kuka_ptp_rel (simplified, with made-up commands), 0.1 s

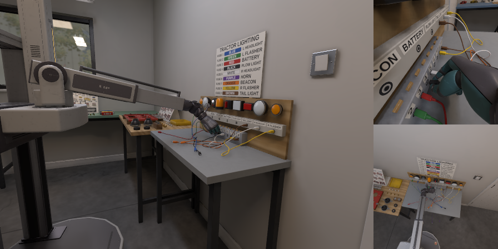R joints -20 78 275 -44 -56 132, 900 188 824, 60 23 -77, 20 -97 -14, 0, tips 13 38 123, 16 61 122, 7 34 77, -8 30 71, -18 31 64. Torso joints 634. Base. Camera 440 -927 1074, 21 96 -17, 98 -21 2

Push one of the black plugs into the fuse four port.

PTP_REL {A1 -0.11, A2 0.05, A3 2.2, A4 -0.01, A5 -0.11, A6 0.05}
GRIP(0.4)
SET_thumb({thumb_x -0.2, thumb_y 1.2, thumb_z -0.1})
SET_middle({middle_x 0.0, middle_y 0.1, middle_z -2.2})
SET_little({little_x 0.0, little_y 0.0, little_z -1.1})
